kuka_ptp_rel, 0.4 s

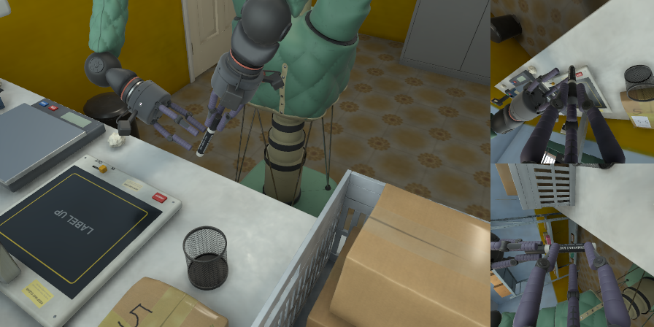R joints 3 57 11 74 53 61 106, 600 46 178, -8 90 -43, 54 -32 -78, 46. L joints 0 29 20 81 6 47 -9, 593 104 231, 5 -41 -91, 8 91 -41, 16. Torso joints 250. Camera 1089 482 666, -64 -40 -66, -53 85 0

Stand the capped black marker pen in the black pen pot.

R: PTP_REL {A1 3.73, A2 -4.94, A3 -0.57, A4 2.80, A5 -3.11, A6 3.60, A7 0.60}
L: PTP_REL {A1 -0.93, A2 9.30, A3 -5.73, A4 -13.18, A5 -12.31, A6 7.97, A7 7.84}
L: GRIP(0.0)
